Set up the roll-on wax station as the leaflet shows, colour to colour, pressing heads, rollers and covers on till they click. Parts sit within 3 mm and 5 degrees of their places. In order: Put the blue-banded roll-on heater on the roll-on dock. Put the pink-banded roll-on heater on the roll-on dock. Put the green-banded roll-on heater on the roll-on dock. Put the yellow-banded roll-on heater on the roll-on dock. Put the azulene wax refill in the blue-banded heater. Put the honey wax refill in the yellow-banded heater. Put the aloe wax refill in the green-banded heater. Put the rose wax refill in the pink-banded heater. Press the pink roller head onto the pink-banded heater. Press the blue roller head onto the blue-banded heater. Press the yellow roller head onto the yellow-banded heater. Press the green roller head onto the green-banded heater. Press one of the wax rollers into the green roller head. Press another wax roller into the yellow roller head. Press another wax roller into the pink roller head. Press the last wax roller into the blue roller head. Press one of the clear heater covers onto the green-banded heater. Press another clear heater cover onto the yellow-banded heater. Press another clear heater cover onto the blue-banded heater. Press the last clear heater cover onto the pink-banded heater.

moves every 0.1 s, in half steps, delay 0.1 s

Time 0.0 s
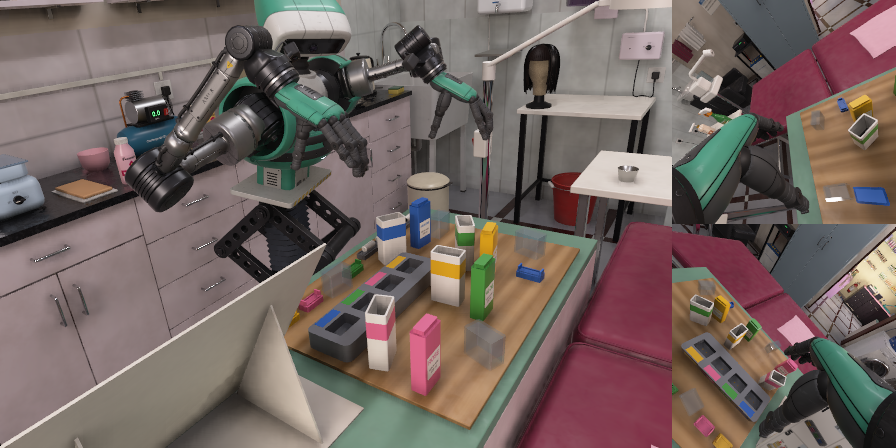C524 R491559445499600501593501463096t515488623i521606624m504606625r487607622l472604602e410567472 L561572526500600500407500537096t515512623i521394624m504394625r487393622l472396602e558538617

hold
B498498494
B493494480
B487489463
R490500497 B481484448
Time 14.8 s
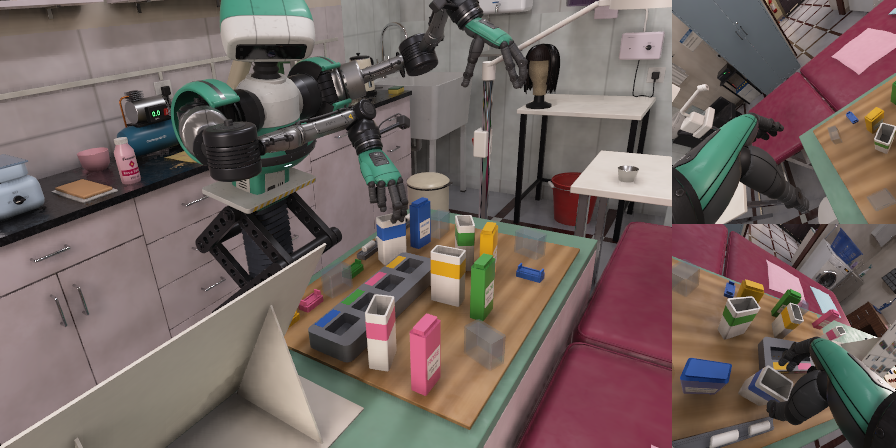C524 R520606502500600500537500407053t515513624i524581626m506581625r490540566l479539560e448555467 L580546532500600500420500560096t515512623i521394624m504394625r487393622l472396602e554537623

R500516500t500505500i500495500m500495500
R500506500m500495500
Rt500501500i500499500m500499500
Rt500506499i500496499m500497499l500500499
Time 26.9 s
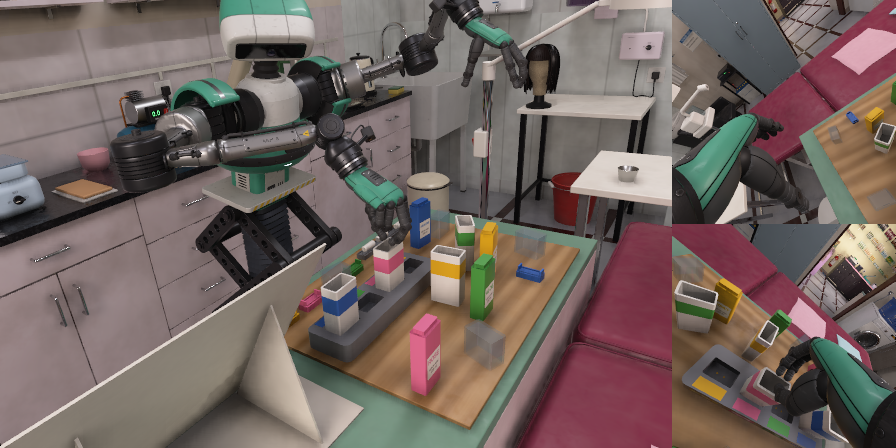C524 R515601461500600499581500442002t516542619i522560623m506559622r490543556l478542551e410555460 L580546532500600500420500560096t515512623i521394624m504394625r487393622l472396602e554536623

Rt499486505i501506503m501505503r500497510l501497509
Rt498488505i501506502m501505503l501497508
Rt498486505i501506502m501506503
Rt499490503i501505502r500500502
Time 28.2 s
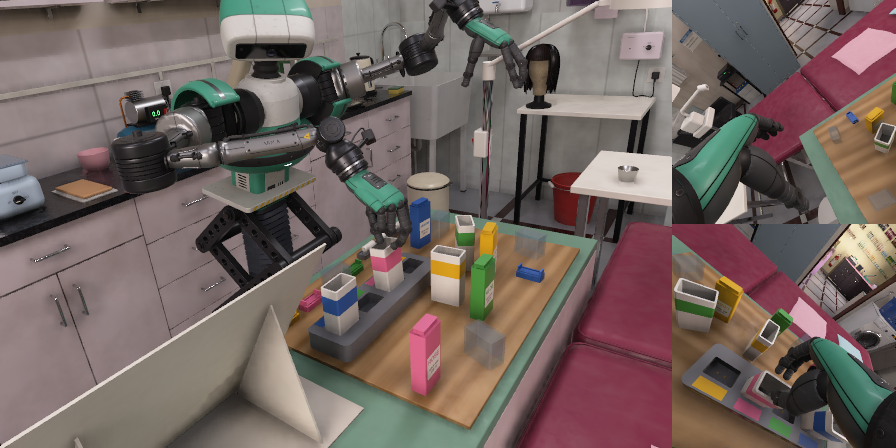C524 R515602461500600499581500442021t515528625i524565626m507564625r490540566l479539560e410555460 L580546532500600500420500560096t515512623i521394624m504394625r487393622l472396602e554536623

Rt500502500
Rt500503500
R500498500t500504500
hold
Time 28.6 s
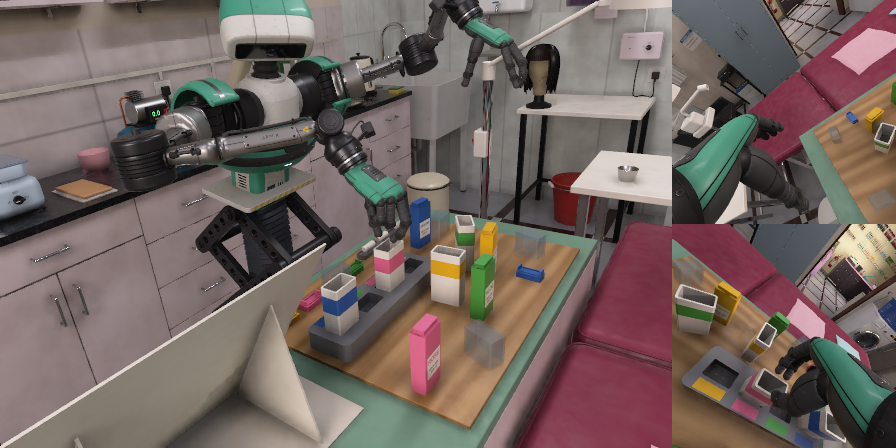C524 R515599461500600499581500442021t515528625i524565626m507564625r490540566l479539560e411554460 L580546532500600500420500560096t515512623i521394624m504394625r487393622l472396602e554536623

hold
R521500515500492500500t500497500i499502500m500503500
R542500532500486500500t500491500i499508500m500509500
R565500548500478500500t500486500i500513500m500514500
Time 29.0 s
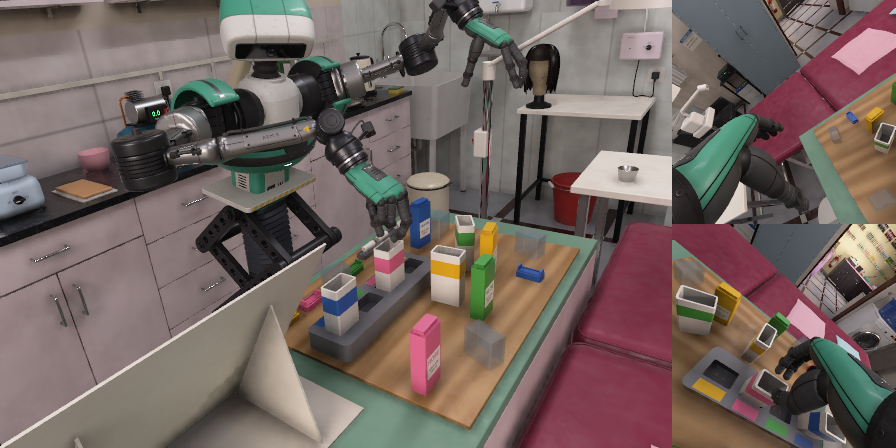C524 R517598462500600499582500443020t515529625i524565626m507564625r490540566l479539560e412554460 L580546532500600500420500560096t515512623i521394624m504394625r487393622l472396602e554536623

R579500556500474500500t500486500i500514500m500514500
R585500562500470500500e580496506
R585500564501470498500e581496511
R585500562501470498500e581498517
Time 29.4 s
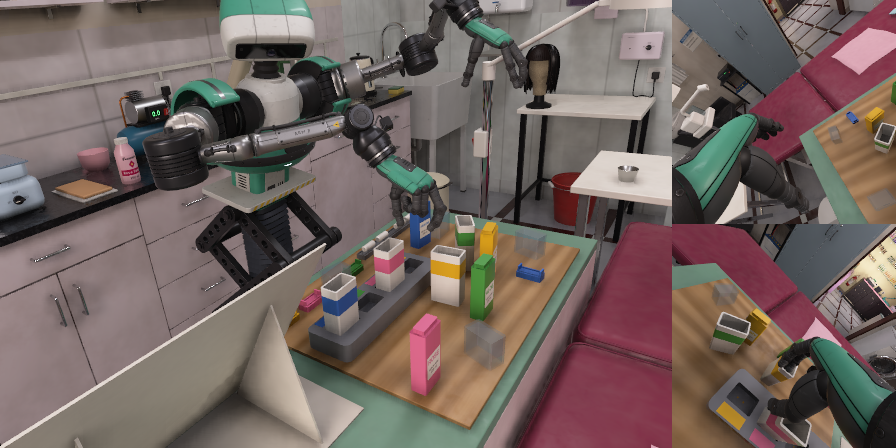C524 R532599473499600499591500459050t515515625i524579626m507580625r490540566l479539560e427554460 L580546532500600500420500560096t515512623i521394624m504394625r487393622l472396602e554536623

R583500562501470498500e581502523
R578498558501472498500e576502526
R570504551501476498500e567504525
R551514537500482500500
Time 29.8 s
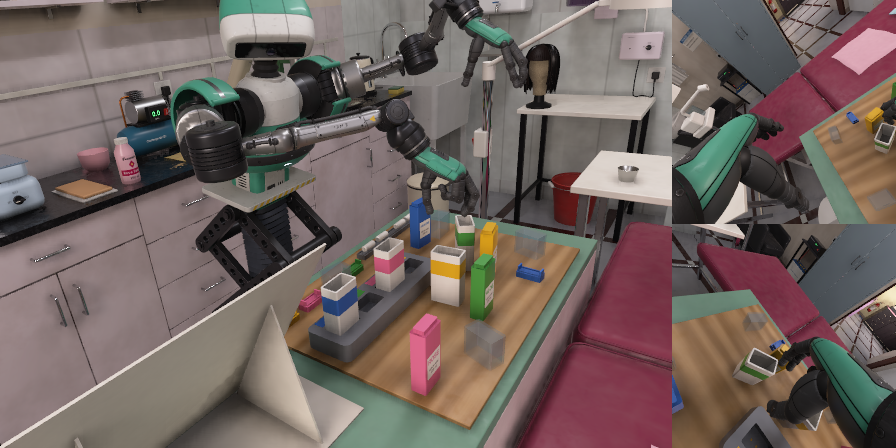C524 R551599487500600500598500482053t515513625i524581626m507581625r490540566l479539560e447554466 L580546532500600500420500560096t515512623i521394624m504394625r487393622l472396602e554537623

R531518520501490498500
R512514508501496498500
hold
hold
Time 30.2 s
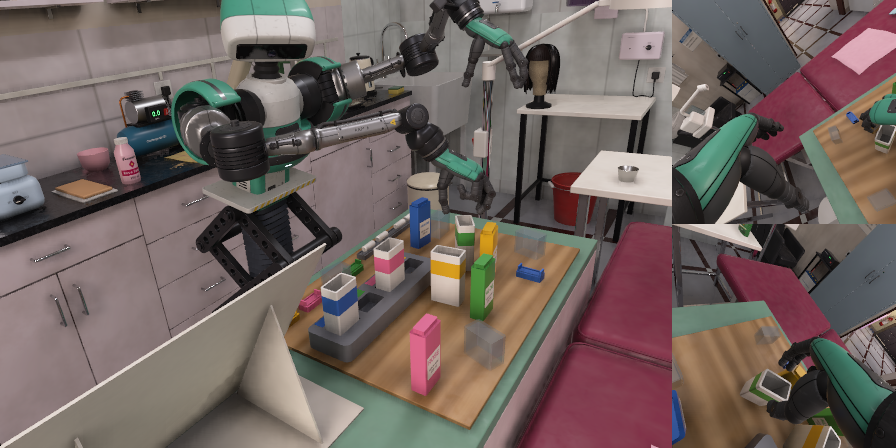C524 R557602491500600500599500488053t515513625i524581626m507581625r490540566l479539560e451556468 L580546532500600500420500560096t515512623i521394624m504394625r487393622l472396602e554537623

hold
R504508501498496499500
R505514504498494499500
R503520503
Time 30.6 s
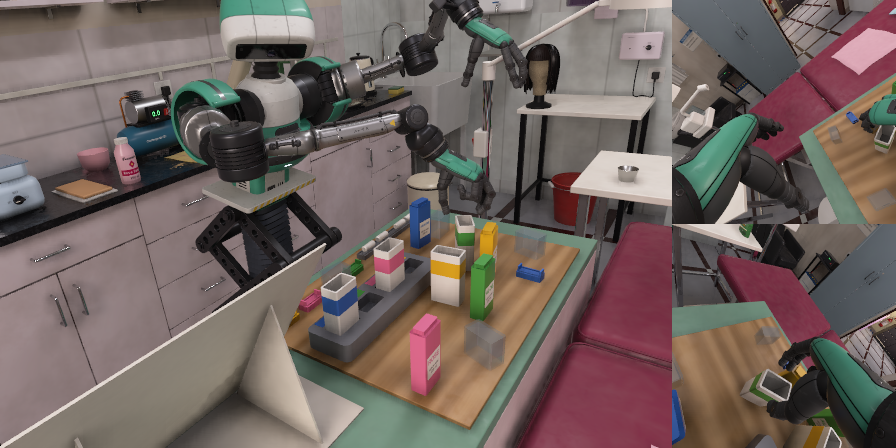C524 R557602492500600500599500489053t515513625i524581626m507581625r490540566l479539560e451556468 L580546532500600499420500560096t515512623i521394624m504394625r487393622l472396602e554537623

R501522503
R500524500
R500524500t500504500i500497500m500497500
R498516499t500506500i500495500m500495500
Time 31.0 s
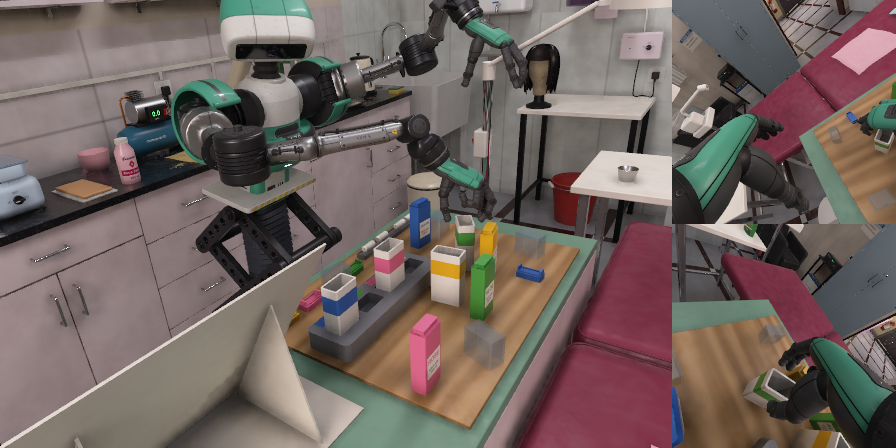C524 R558607492500600499600500491053t515513625i524581626m507581625r490540566l479539560e452558468 L580546532500600500420500560096t515512623i521394624m504394625r487393622l472396602e554537623

R499508502i500495500m500495500
Rt500504499i500498499m500498499
Rt501510498i500495499m500495499r500500498l500500498
Rt500502500i500498500m500499500r500499500l501500500
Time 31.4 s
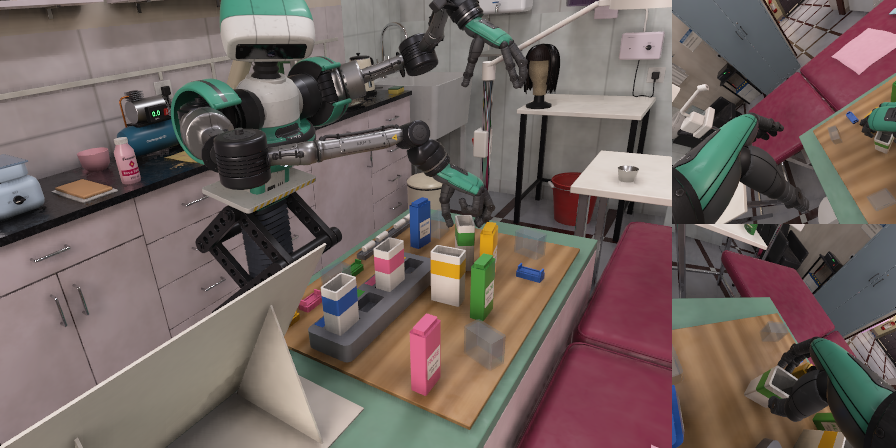C524 R558610492500600499600500491042t515519625i523576626m507576625r490540566l479539560e452559469 L580546532500600500420500560096t515512623i521394624m504394625r487393622l472396602e554537623

Rt501507499i500495500m500496500r500500499l500500499
Rt500500501r500500501l500500501
Rt500503500i500495500m500492500
Rt500497500i500501500m500496500
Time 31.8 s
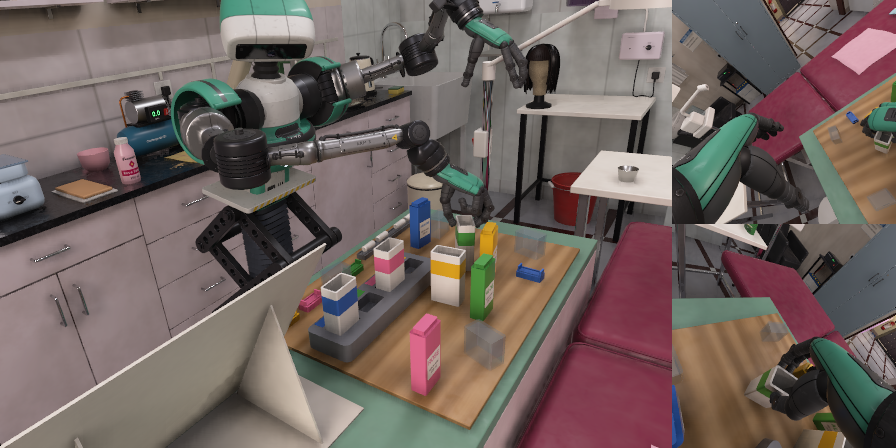C524 R558610492500600499600500491032t515524624i524572625m507572625r490540565l479539559e452559469 L580546532500600500420500560096t515512623i521394624m504394625r487393622l472396602e554537623

Rt500498500i500501500m500499500
Rt500509498i500497499m500499499r500500499l501500499
Rt501518497i499492499m499495498r500500497l501500497
Rt502523494i499489498m499491497
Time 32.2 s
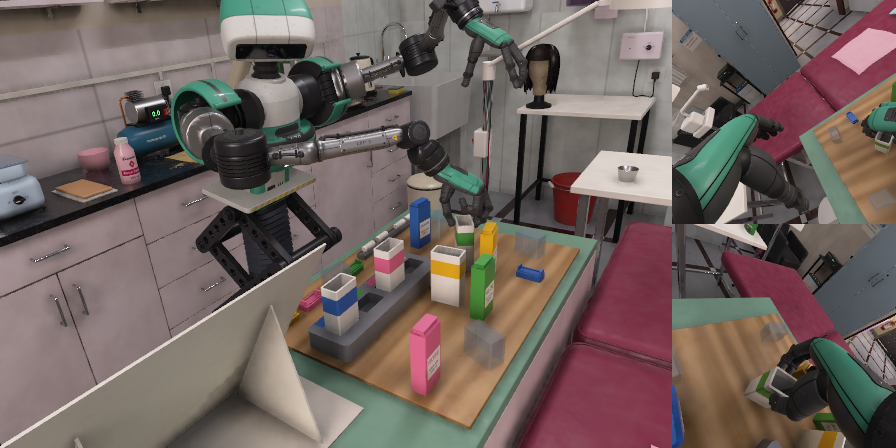C524 R558609492500600499600500491033t515523624i524571625m507570625r490540566l479539559e452559469 L580546532500600500420500560096t515512623i521394624m504394625r487393622l472396602e554537623

Rt502519495m499490497r500500497
Rt502519494i499488497m500488496r500500497l501501497
hold
Rt502520494r500500497
R498494499r500500497l500500498
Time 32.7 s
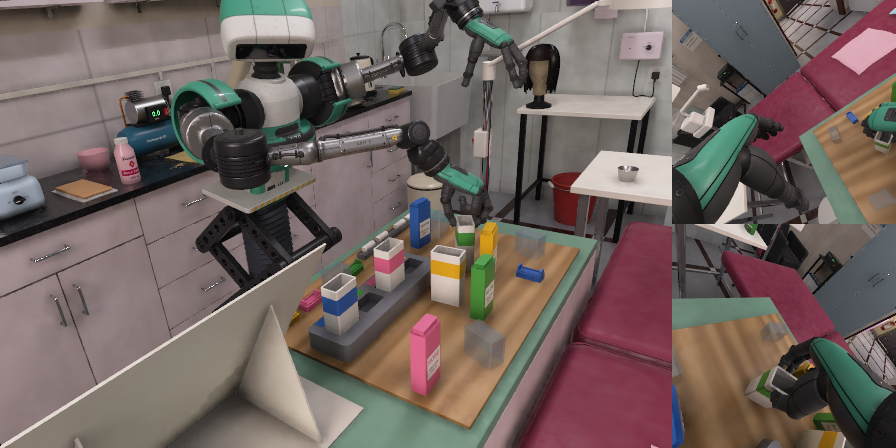C524 R558610492500600499600500491029t515526624i524569625m506569625r490540561l479540555e452559469 L580546532500600500420500560096t515512623i521394624m504394625r487393622l472396602e554537623

R498472499
R498442499
R494416494500504500500r500501498l500501498e494462498
R481402486500508500500e485454493
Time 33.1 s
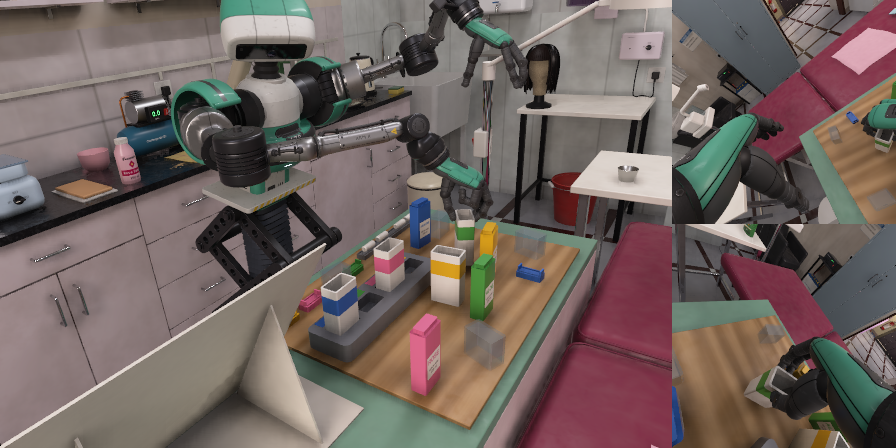C524 R558602492500600500600500491029t515525624i524569625m507569625r490540558l479540553e451555468 L580546532500600500420500560096t515512623i521394624m504394625r487393622l472396602e554536623

R461406469500514500500e467458485
R443424455500518500500r499501499l500501499e450468480
R431440440500520500500
R422454436500522500500
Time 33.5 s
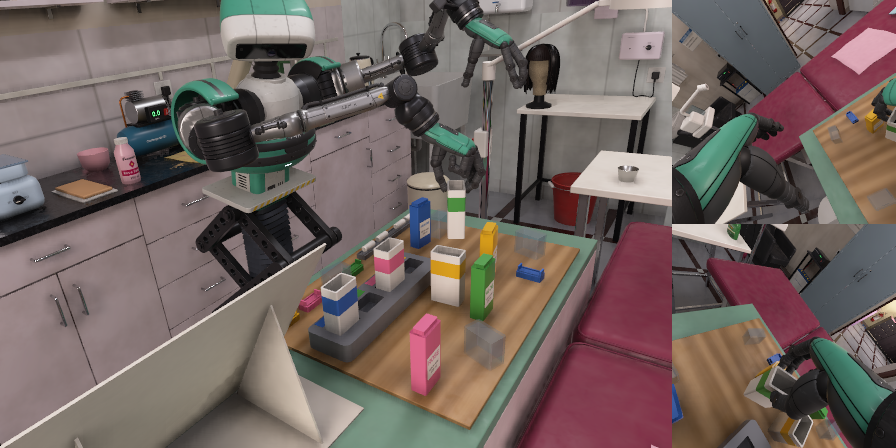C524 R551586486501600499598499482028t515525624i524569625m507569625r490541557l479541551e445549466 L580546532500600499420500560096t515512623i521394624m504394625r487393622l472396602e554536623

R418464434500522500500r500502499
R418464432499522502500
R418466432501522503500
R418466432501520503500e425490493
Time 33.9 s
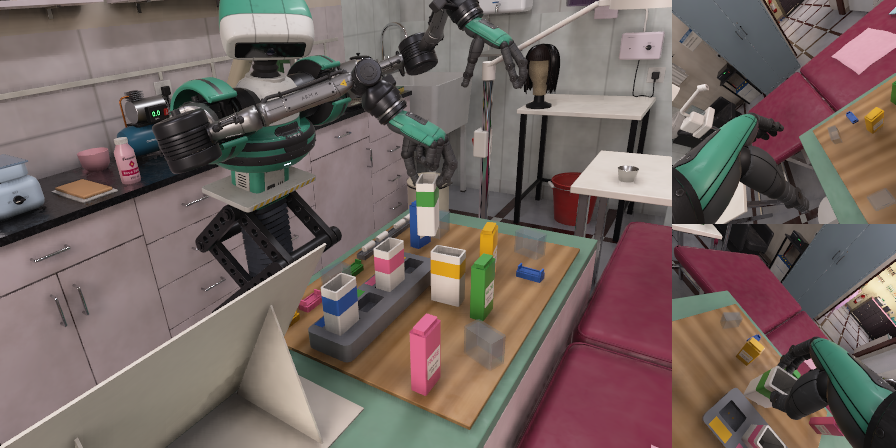C524 R534577472501600499594499467028t515525624i524569625m507569625r490543556l478542551e429547461 L580546532500600500420500560096t515512623i521394624m504394625r487393622l472396602e554536623

R417468432500520500500
R417470432500522500500
R418490432499522502500
R426514437499520502500
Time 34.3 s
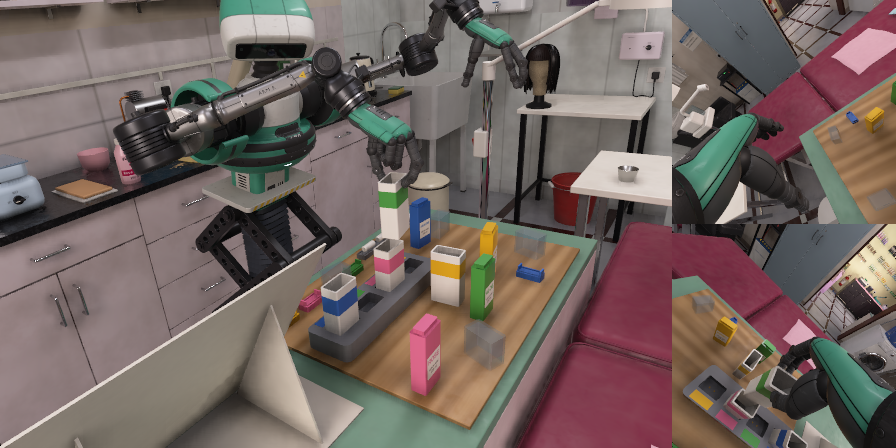C524 R515570456501600499587499451028t515525624i524569625m507569625r490543555l478542551e409547461 L580546532500600499420500560096t515512623i521394624m504394625r487393622l472396602e554536623

R444554453499518502500
R467584473500514500500
R487598488
R497592497
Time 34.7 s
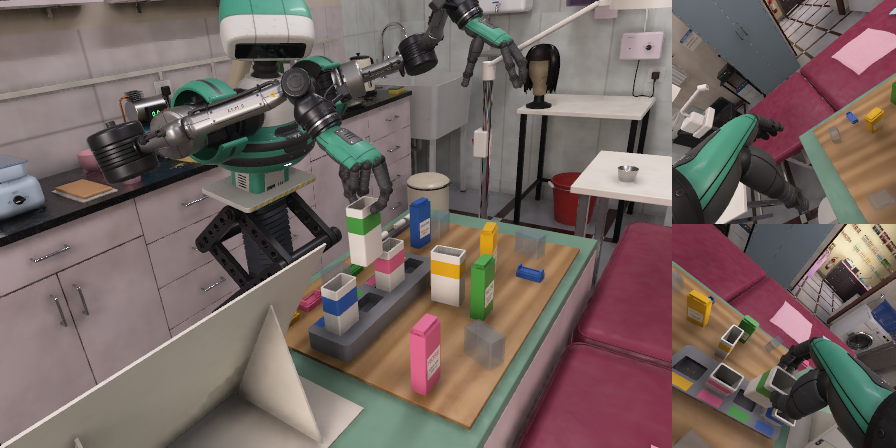C524 R505583447501600499581499441028t515525624i524569625m507569625r490543555l478542551e400552462 L580546532500600499420500560096t515512623i521394624m504394625r487393622l472396602e554536623

R499574502e493510502
R497552501
R500524500
R499510502
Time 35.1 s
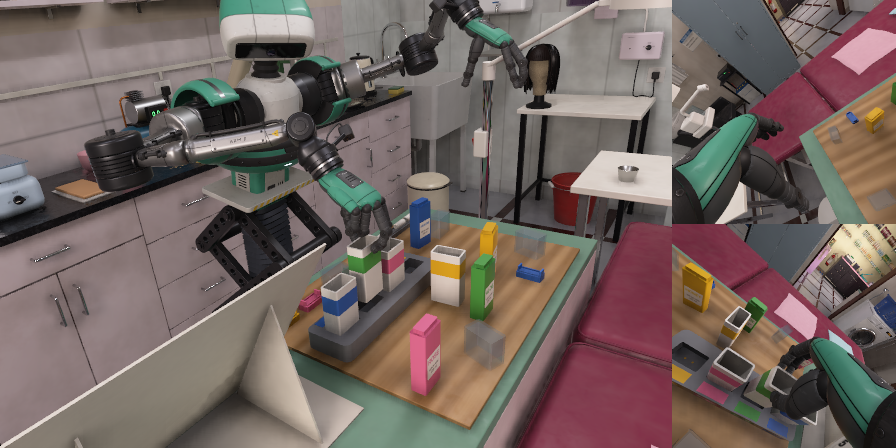C524 R505597447501600499581499441028t515525624i524569625m507569625r490543555l478542551e398554462 L580546532500600500420500560096t515512623i521394624m504394625r487393622l472396602e554536623

hold
hold
R501500498499500502500
R503504497501500504500
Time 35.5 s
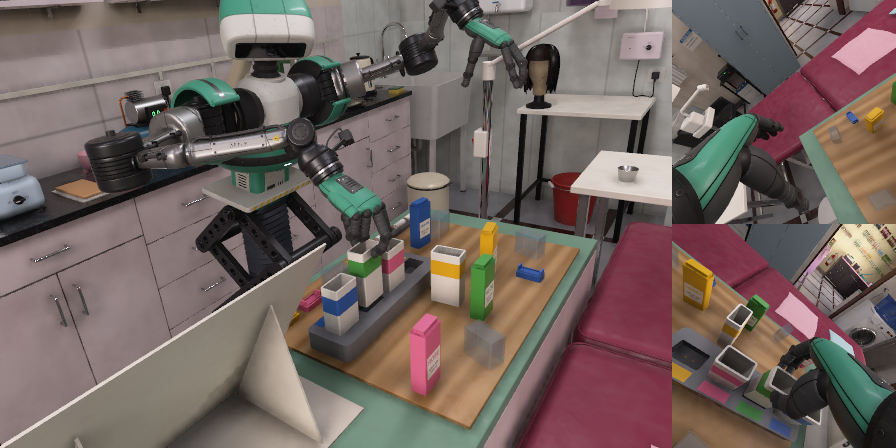C524 R505598447501600499581499441028t515525624i524569625m507569625r490543555l478542551e398554462 L580546532500600500420500560096t515512623i521394624m504394625r487393622l472396602e554536623

R503508499
R500508500499500502500
R498508499
R499508502
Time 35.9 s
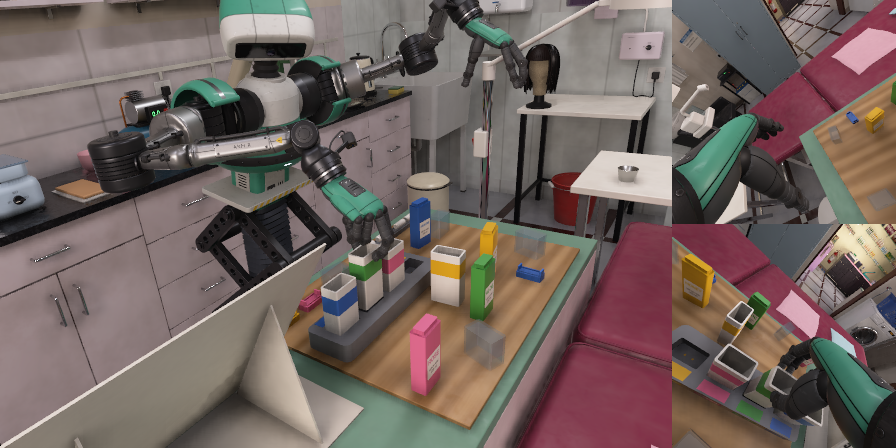C524 R505600447498600499581501441028t515525624i524569625m507569625r490543555l478542551e400555462 L580546532500600500420500560096t515512623i521394624m504394625r487393622l472396602e554536623

R499510502
R499510502
R500506500
hold
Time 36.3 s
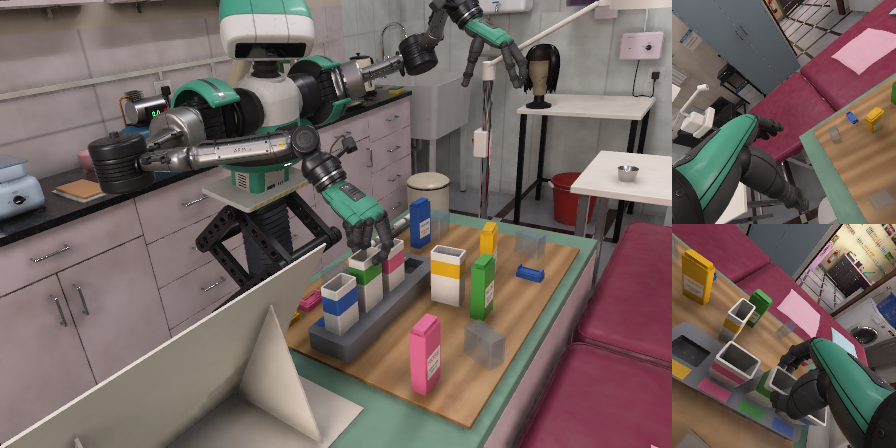C524 R505602447498600499581501441028t515525624i524569625m507569625r490543555l478542551e400555462 L580546532500600500420500560096t515512623i521394624m504394625r487393622l472396602e554536623

hold
hold
R500508500
R500516500
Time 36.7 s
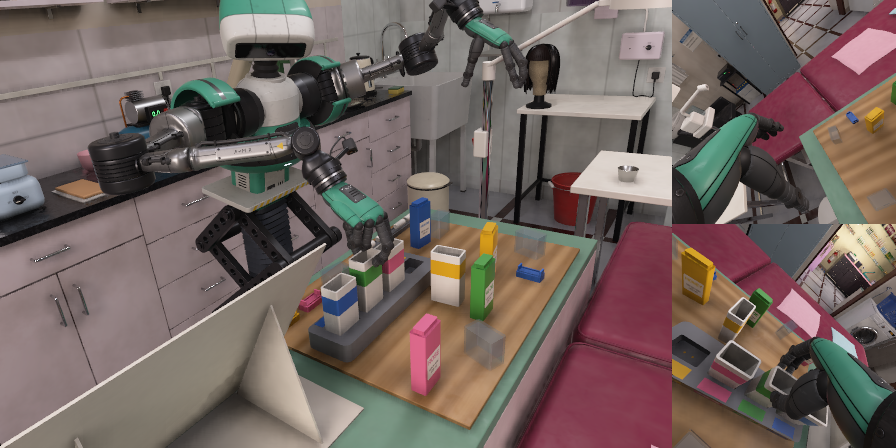C524 R505602447498600499581501441028t515525624i524569625m507569625r490543555l478542551e400555462 L580546532500600500420500560096t515512623i521394624m504394625r487393622l472396602e554536623

R497518501
R499514502
hold
R500502500
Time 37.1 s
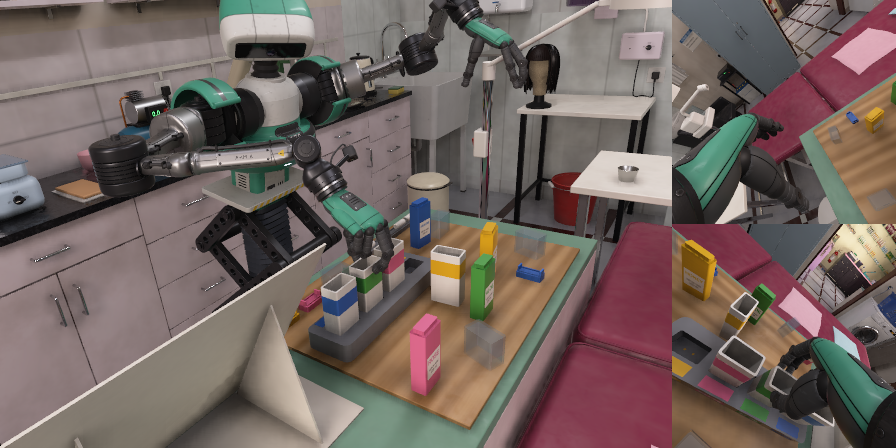C524 R505606447498600499581501441028t515525624i524569625m507569625r490543555l478542551e400556462 L580546532500600500420500560096t515512623i521394624m504394625r487393622l472396602e554536623

Rm499490497
hold
Rt501516496i499492498m500493498
R500500500t500505499i500497499m500497499
R500498500t500499500i500501500m501500500
Rt500499500m500501500
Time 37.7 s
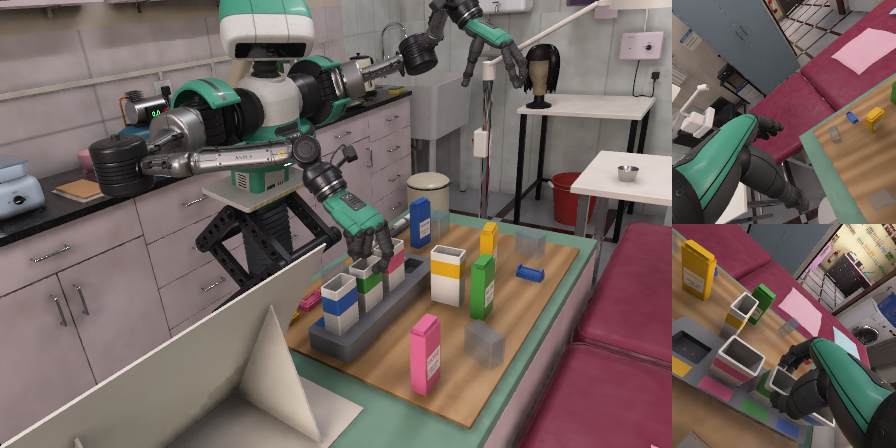C524 R505606447498600499581501441029t515525624i524569625m507569625r490543555l478542551e400556462 L580546532500600500420500560096t515512623i521394624m504394625r487393622l472396602e554536623

Rt500499500i500502500m500502500
Rt500498500i500503500m500503500
Rt500494500i500506500m500506500r500499501l500499501
Rt500493500i500506500m500506500r500499502
Rt500495500r500499505l500499504
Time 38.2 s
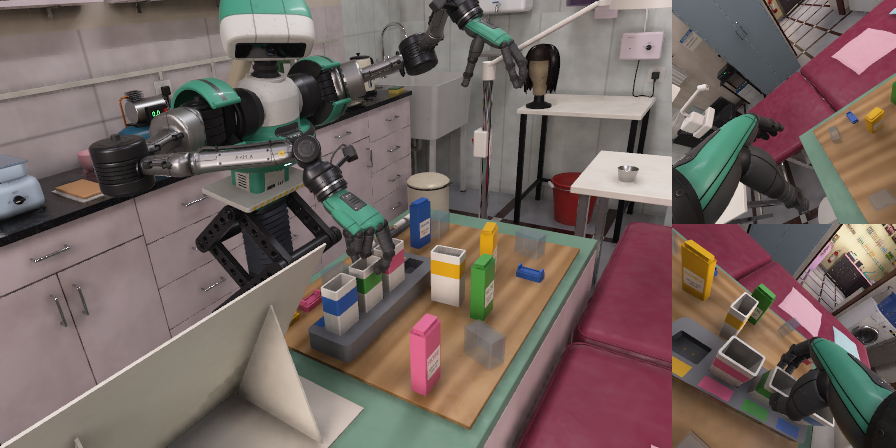C524 R505606447498600499581501441037t515521624i524573625m507573625r490543556l478541551e400556462 L580546532500600500420500560096t515512623i521394624m504394625r487393622l472396602e554536623

Rr500499504l500499504
R500494500r500499507l501499506
R502474501500502500500r500500504
R504452501500506500500t500498500i500502500m500503500r500501503l501499504
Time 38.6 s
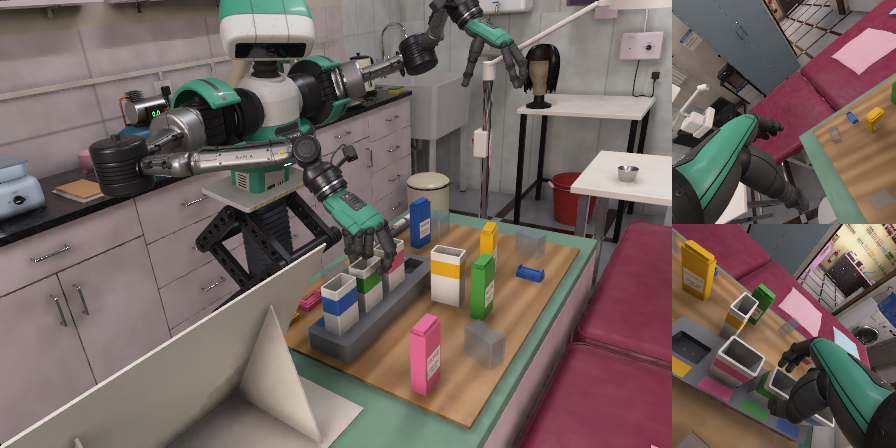C524 R505606447498600499581501441046t515516624i524577625m507577625r490541561l478540555e400556462 L580546532500600500420500560096t515512623i521394624m504394625r487393622l472396602e554536623

R513450504500518500500t500497500i500503500r500500502l500500502
R523464507500530500500
R531478510500536500500e553484491
R532488510500538500500r500499501e557488493
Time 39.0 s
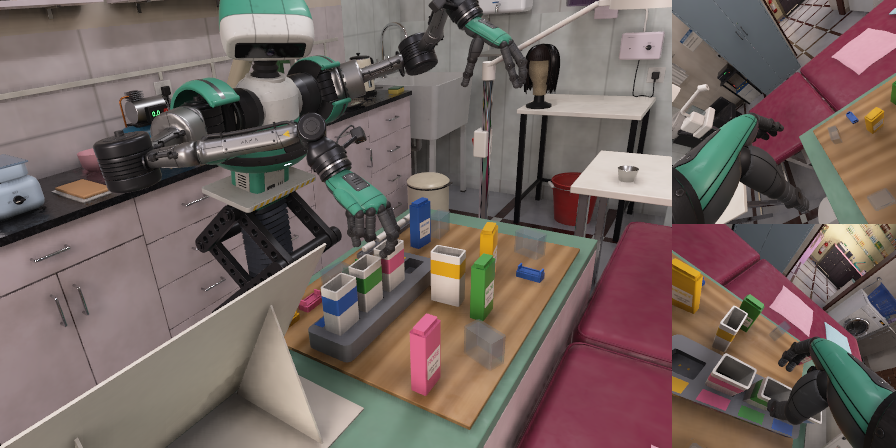C524 R507597448499600499573500432051t515514624i524580625m507580625r490541565l479539559e404554461 L580546532500600500420500560096t515512623i521394624m504394625r487393622l472396602e554536623

R534492511500538500500e563492494
R534498511500538500500
R534500511501538498500
R532502510500538500500
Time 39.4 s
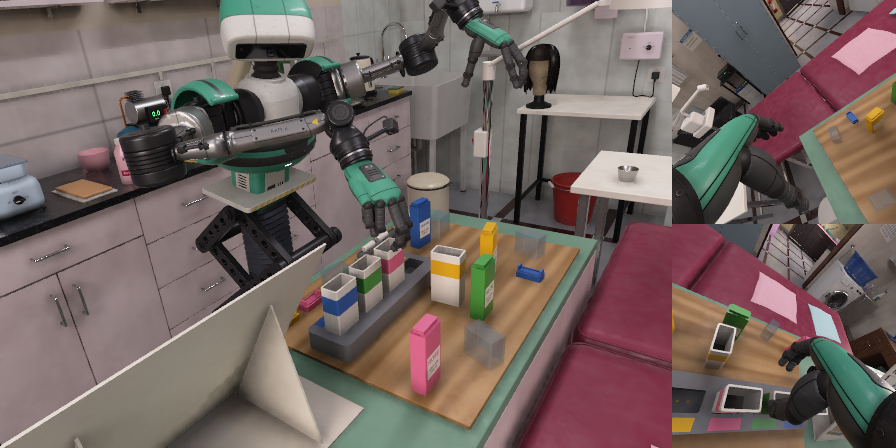C524 R515595450499600500551501414052t515513624i524580625m507580625r490540566l478539559e417552460 L580546532500600500420500560096t515512623i521394624m504394625r487393622l472396602e554537623

R533502508500538500500
R533502508498538499500
R534504511498538499500
R534504511500538500500
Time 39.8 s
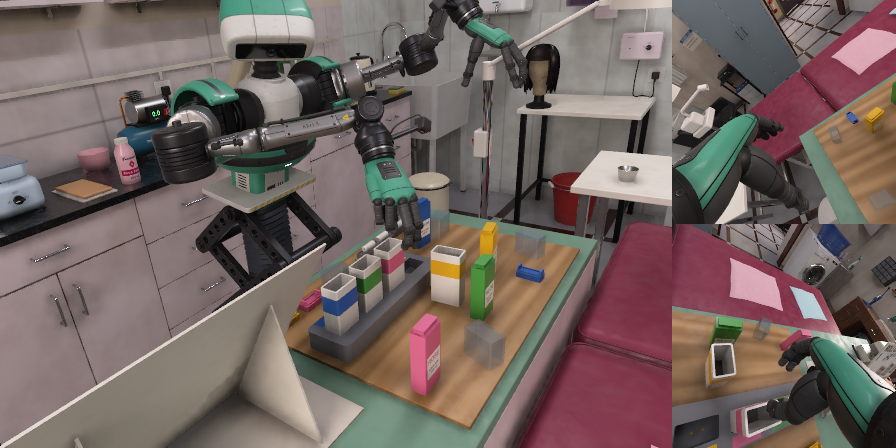C524 R522596452499600500522500403052t515513624i524580625m507580625r490540566l478539559e434552462 L580546532500600500420500560096t515512623i521394624m504394625r487393622l472396602e554536623

R534504511500538500500e565494520
R533504508500538500500
R533502508498538499500
R532504510500538500500
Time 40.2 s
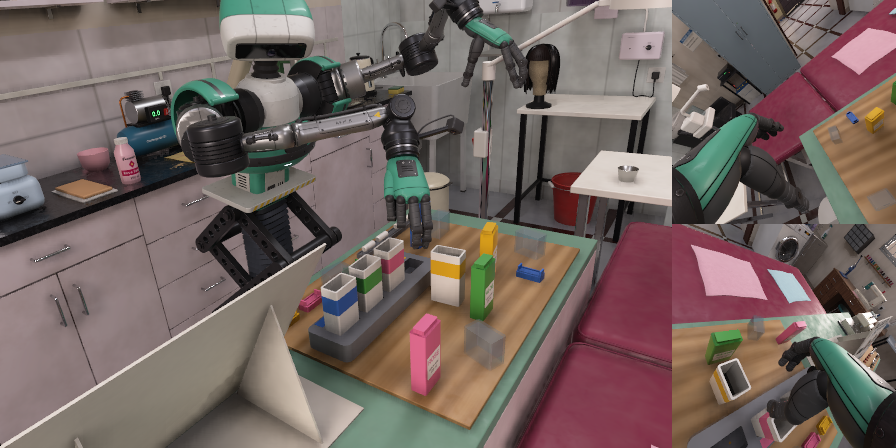C524 R529597454499600500498500400052t515513624i524580625m507580625r490540566l478539559e445552465 L580546532500600500420500560096t515512623i521394624m504394625r487393622l472396602e554536623

R532504510501538498500
R533506508501538498500
R533506508498538499500
R532508510498536499500
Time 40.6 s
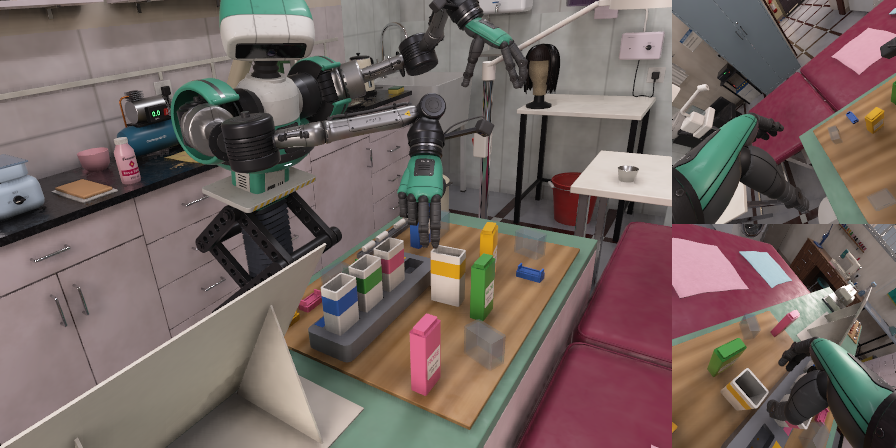C524 R536598456500600501470501405052t515513624i524580625m507580625r490540566l478539559e458553472 L580546532500600500420500560096t515512623i521394624m504394625r487393622l472396602e554536623

R528516511498532499500
R521520507498524499500
R510514503500514500500
R502506501
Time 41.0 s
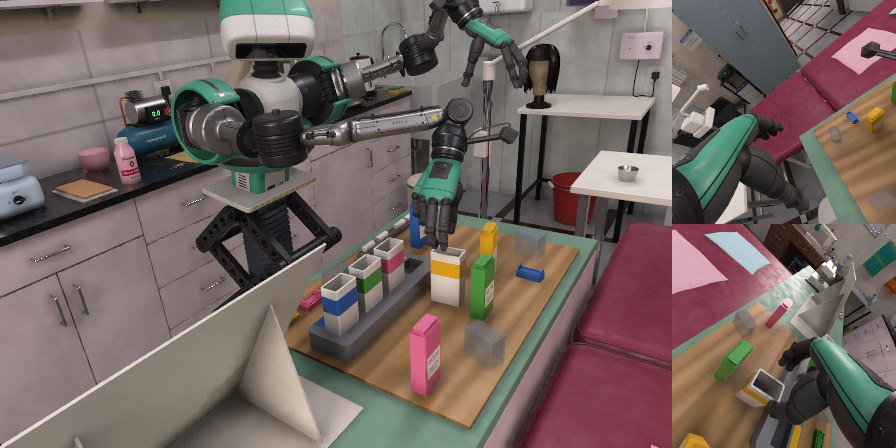C524 R542601458500600500449500414052t515513624i524580625m507580625r490540566l478539559e469555481 L580546532500600500420500560096t515512623i521394624m504394625r487393622l472396602e554536623

hold
hold
R502506501
R504516499498498499500
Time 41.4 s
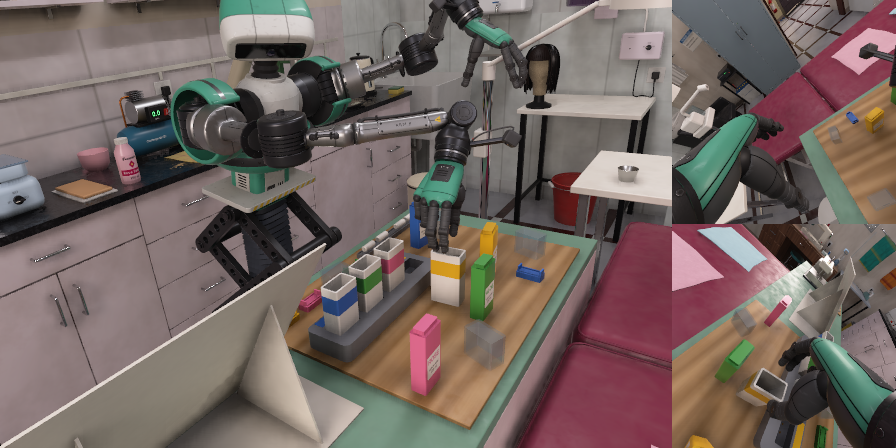C524 R542602458500600500447500415052t515513624i524580625m507580625r490540566l478539559e470555482 L580546532500600500420500560096t515512623i521394624m504394625r487393622l472396602e554536623

R504522499
R501524498
R500524500
R498522499t500503500i500497500m500497500
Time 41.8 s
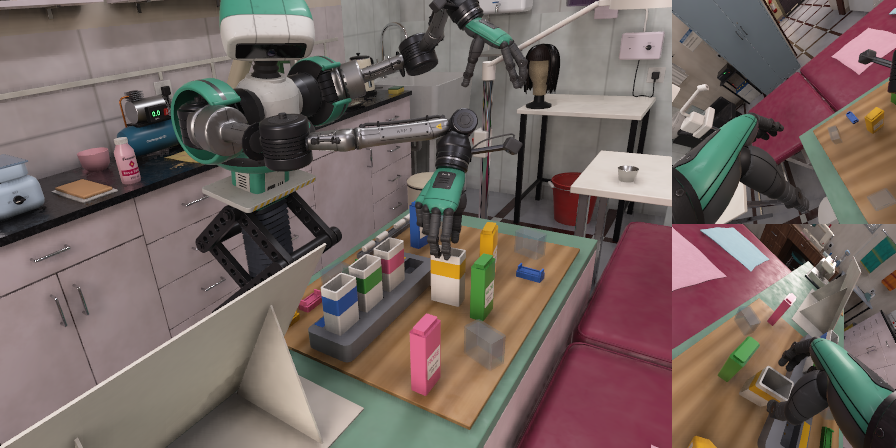C524 R543606458500600500448500415052t515513624i524580625m507580625r490540566l478539559e470557483 L580546532500600500420500560096t515512623i521394624m504394625r487393622l472396602e554536623

R500514500t500505500i500495500m500495500
R500506500t500505500
Ri500499500m500499500
Rt501510499i499496500m500496499r500500498l500500499
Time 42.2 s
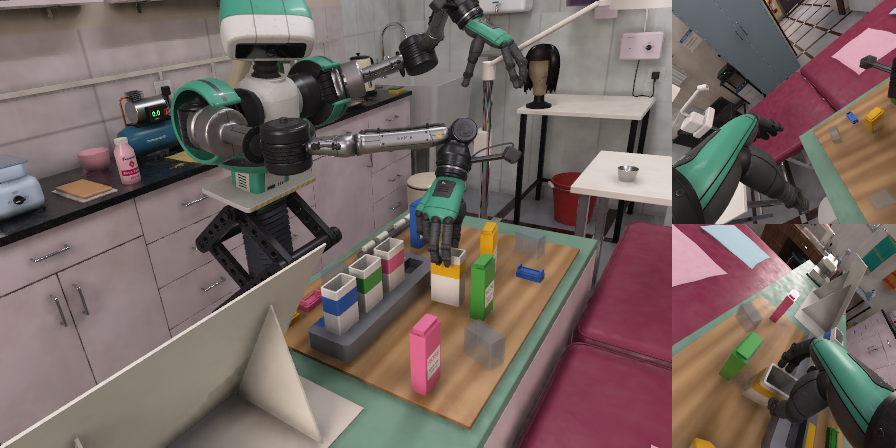C524 R543609457500600499448499415044t515517624i524576625m507576625r490540566l478539559e470559483 L580546532500600500420500560096t515512623i521394624m504394625r487393622l472396602e554536623

R500500500t500503500i500495500m500495500r499500500l501500500
Rt500507500i500490500m500490500
Rt499500500i500499500m499500500r500500501
Rt500509498i500497499m499498499r500500499l500500499
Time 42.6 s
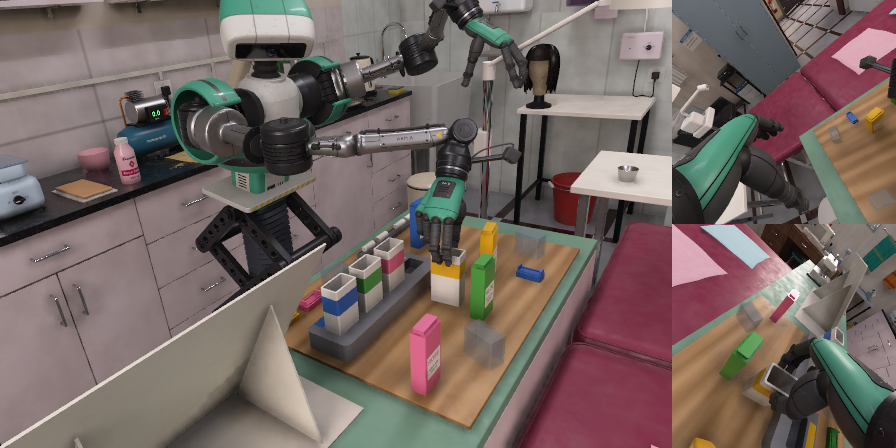C524 R543609457500600499448500415033t515523624i524571625m507571625r490540565l479539559e470559483 L580546532500600500420500560096t515512623i521394624m504394625r487393622l472396602e554536623

Rt501517496i499495499m499495498r500500497l500500497
Rt502520495i499491498m500491497r500500497
Ri499490498r500500497
Rt502518495i499488497m500490497r500500497l501501498
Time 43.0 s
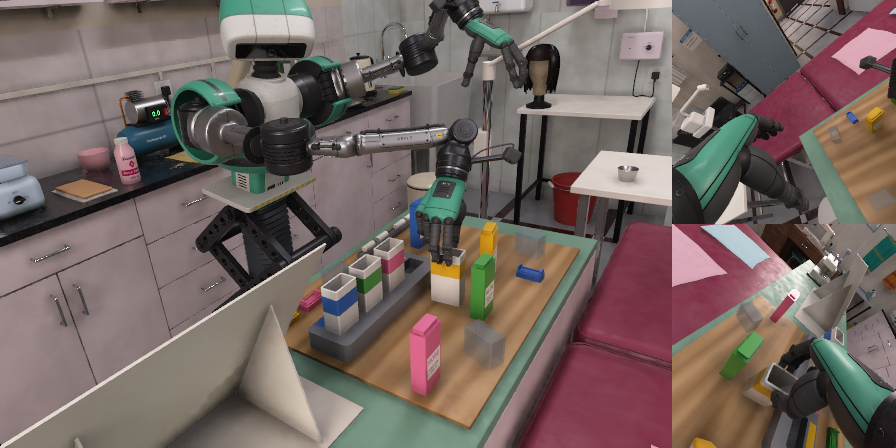C524 R543610457500600499448500415029t515526624i524571625m506571625r490540563l479539557e470559483 L580546532500600500420500560096t515512623i521394624m504394625r487393622l472396602e554536623

Rm500489497l501501498
Rr500500497l501501498
Rt502519495m500490497r500501497l500500498
R498484499e499486497
R498456499r500501497l500500498e499472497
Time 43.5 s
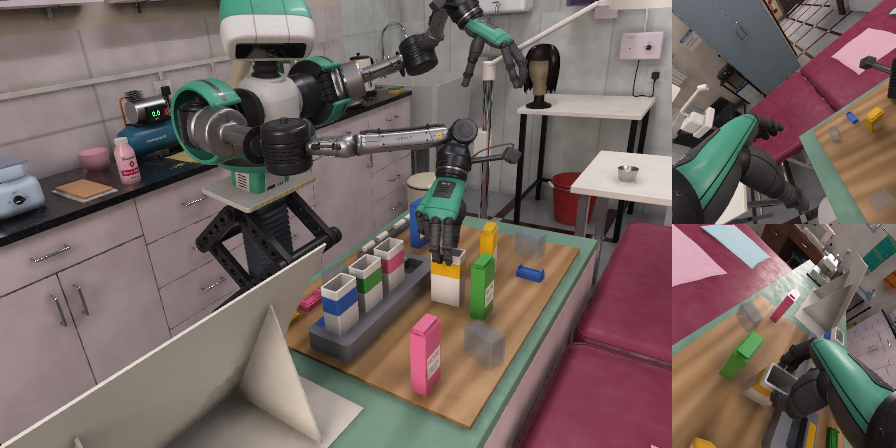C524 R543609458500600500448500415029t515526624i524570625m507570625r490541559l479540553e470558483 L580546532500600500420500560096t515512623i521394624m504394625r487393622l472396602e554536623

R500426500500498500500
R501406503500492500500
R504414501500482500500r500501499l500501499
R508440500500470500500
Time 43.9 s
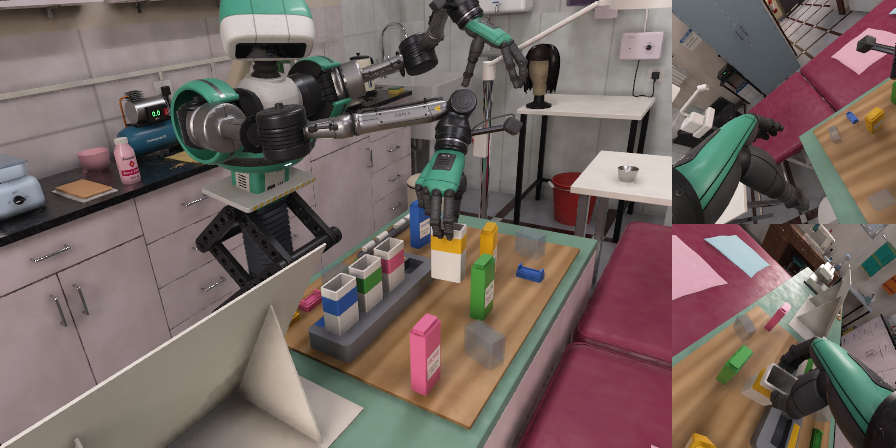C524 R543592458500600500453500412029t515526624i524570625m507570625r490541557l478541552e469550482 L580546532500600499420500560096t515512623i521394624m504394625r487393622l472396602e554536623

R510470501500464500500
R511486504500462500500r499502499l500501499
R507494513500462500500e474492477
R496498520500460500500e463494470
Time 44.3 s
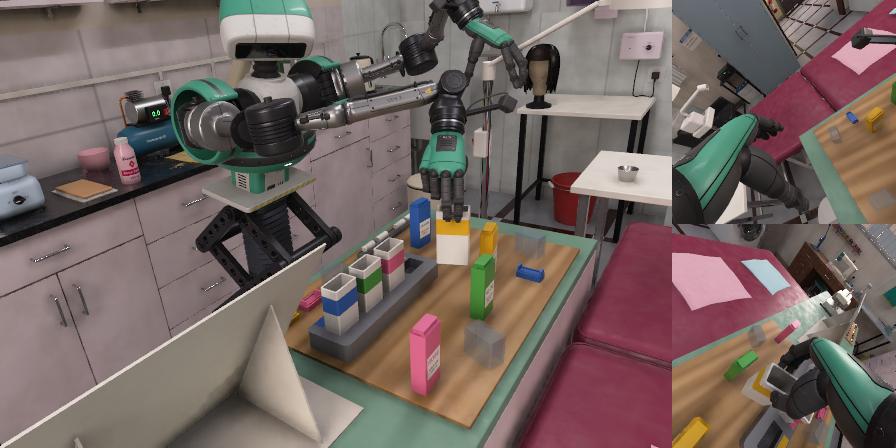C524 R545588458500600500475500403029t515526624i524570625m507570625r490543556l478542551e466548479 L580546532500600500420500560096t515512623i521394624m504394625r487393622l472396602e554536623

R484500524500460500500e454498465
R478500524501462498500
R476500524501462498500
R476500524500462500500
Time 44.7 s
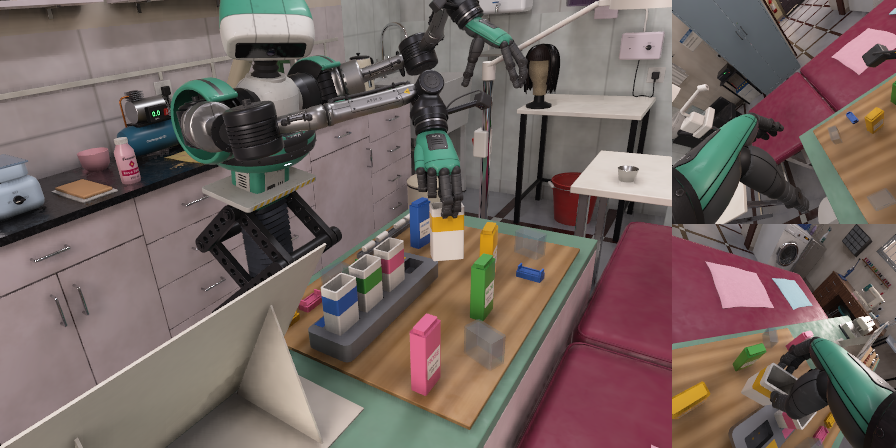C524 R542588463501600500503500400029t515526624i524569625m507570625r489543556l478542551e458548473 L580546532500600499420500560096t515512623i521394624m504394625r487393622l472396602e554536623

R476500524500460500500
R474500523500460500500
R474500523502462501500
R474500523502462501500e453498481
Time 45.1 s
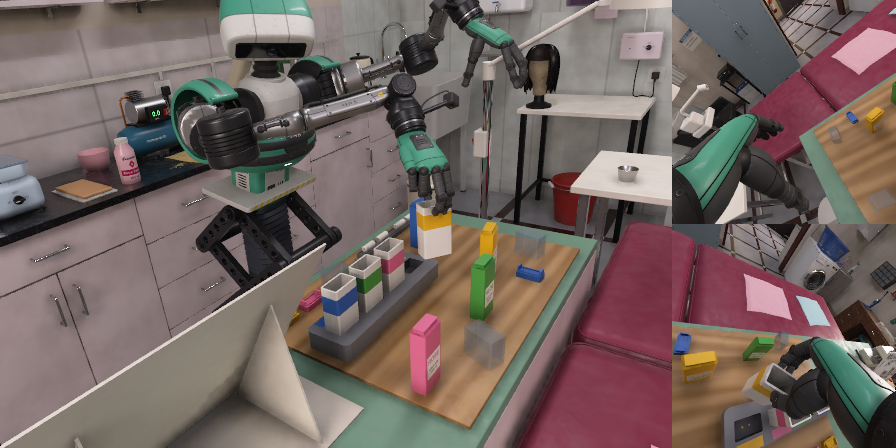C524 R536589468501600500535499406029t515526624i524569625m507570625r489543556l478542551e445549466 L580546532500600500420500560096t515512623i521394624m504394625r487393622l472396602e554536623

R474500523500462500500
R474502523500462500500
R476506524502460501500
R476506522502460501500
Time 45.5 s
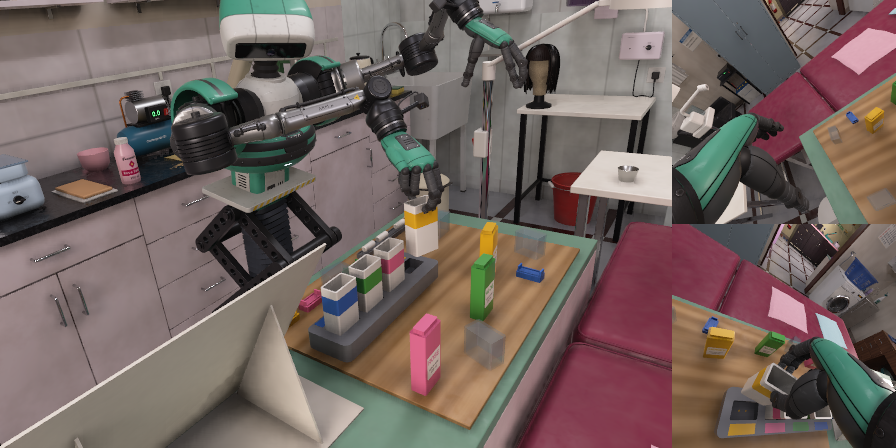C524 R531590473501600500560500420029t515526624i524569625m507570625r489543556l478542551e435550462 L580546532500600499420500560096t515512623i521394624m504394625r487393622l472396602e554536623

R477510520500462500500
R477516520500464500500
R483528515500470500500
R489536509500482500500
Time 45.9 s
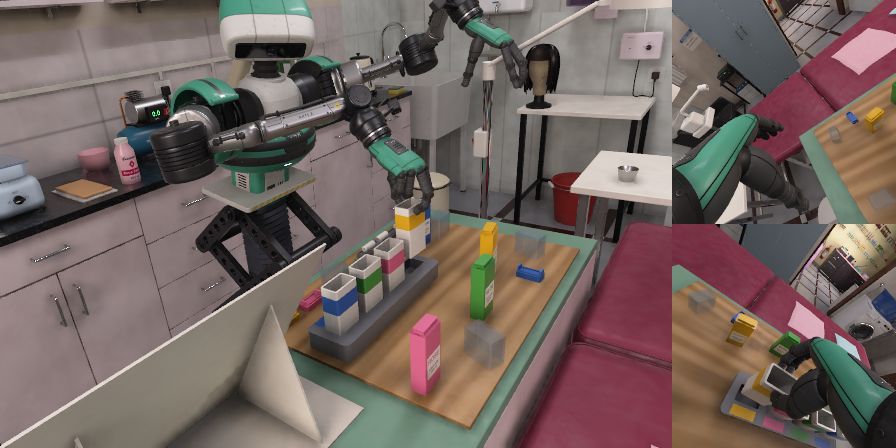C524 R527593477501600500578499438029t515526624i524569625m507570625r489543556l478542551e427553460 L580546532500600499420500560096t515512623i521394624m504394625r487393622l472396602e554536623

R494534505502492501500
R499518502
hold
hold
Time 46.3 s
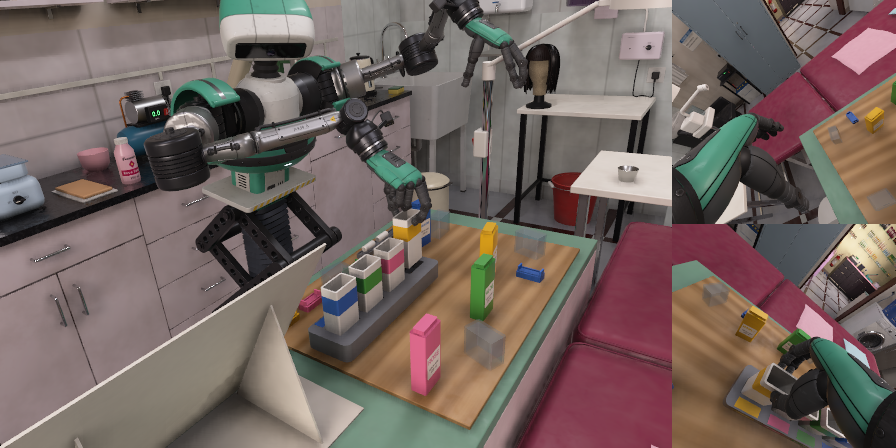C524 R526598477501600501581500441029t515526624i524569625m507570625r489543556l478542551e425555460 L580546532500600500420500560096t515512623i521394624m504394625r487393622l472396602e554536623

hold
R503502499t503520494i499490498m499491497
R504506495497502501500
R503508497e506494500
R503506499
